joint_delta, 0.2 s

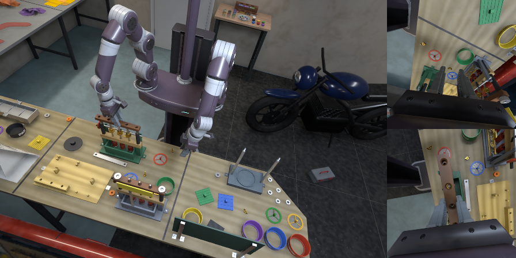R joints 18 5 21 123 23 38 53, 332 -220 261, 0 25 -97, 100 1 0, 26. L joints -1 5 31 114 30 30 -100, 378 127 241, 7 -25 -97, 97 26 0, 30. Torso joints 722. Base. Camera 976 208 1132, -64 -6 -77, -25 96 13

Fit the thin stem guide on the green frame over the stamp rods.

R495503507504504482502474 B500500500
